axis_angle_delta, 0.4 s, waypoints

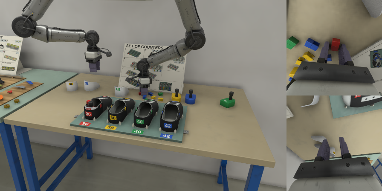R 16 -161 174, 0 0 -100, 100 0 0, 30. L -98 99 15, 1 0 -100, -89 -45 -1, 30. Base. Camera 1135 397 538, -89 -22 -39, -24 97 2

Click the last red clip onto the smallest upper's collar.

right position: 0.0 0.0 0.0; rotation: 0.85 0.52 0.07 0.1
left position: 0.1 0.0 0.0; gripper: 0.0
base: 0.0 0.0 0.0
